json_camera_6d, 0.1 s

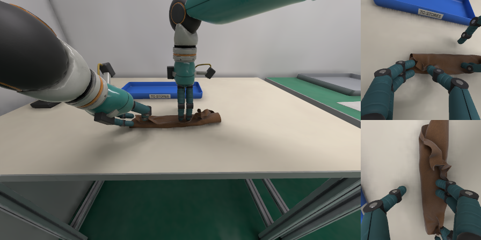R 10 -34 394, -1 82 57, 7 57 -82, 60, tips 0 -39 146, 12 38 146, -12 38 147. L -123 -5 336, 14 26 96, 99 -13 -11, 24, tips 0 21 145, 12 -20 146, -12 -20 147. Base. Head 0 34. Camera 223, 0 -83 -56
{"right": {"position": [0.010, -0.034, 0.394], "rotation": [0.998, -0.033, 0.062, 0.069, 0.568, -0.820], "gripper": 0.060, "thumb": [0.000, -0.039, 0.146], "index": [0.012, 0.038, 0.146], "middle": [-0.012, 0.038, 0.147]}, "left": {"position": [-0.123, -0.005, 0.336], "rotation": [-0.099, -0.957, 0.273, 0.986, -0.132, -0.106], "gripper": 0.024, "thumb": [0.000, 0.021, 0.145], "index": [0.012, -0.020, 0.146], "middle": [-0.012, -0.020, 0.147]}, "base": [0.000, 0.000, 0.000], "head": [0.001, 0.600]}

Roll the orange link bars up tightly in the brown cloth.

{"right": {"position": [0.010, -0.033, 0.395], "rotation": [0.997, -0.036, 0.062, 0.072, 0.571, -0.818], "gripper": 0.060, "thumb": [0.000, -0.039, 0.146], "index": [0.012, 0.038, 0.146], "middle": [-0.012, 0.038, 0.147]}, "left": {"position": [-0.126, -0.007, 0.329], "rotation": [-0.092, -0.944, 0.316, 0.985, -0.132, -0.108], "gripper": 0.025, "thumb": [0.000, 0.022, 0.146], "index": [0.012, -0.020, 0.146], "middle": [-0.012, -0.021, 0.147]}, "base": [0.000, 0.000, 0.000], "head": [0.002, 0.599]}
